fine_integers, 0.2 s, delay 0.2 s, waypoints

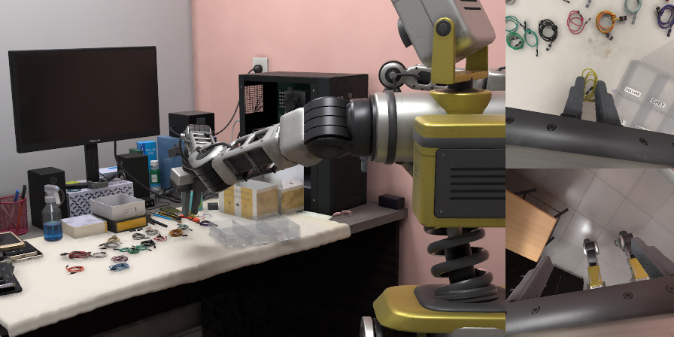R 397 69 240, 0 0 -100, 0 -100 0, 110. L 551 562 97, 26 18 -95, 60 -80 1, 16. Camera -1157 265 544, 98 8 -19, 7 -100 -2
39738,6855,23982,31415,-16,3,11000,55127,56170,9700,-28618,-9613,-4617,1642

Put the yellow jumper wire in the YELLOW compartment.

39749,6841,23975,31420,-17,0,11000,61926,49485,9276,-29101,-6676,-6141,1610
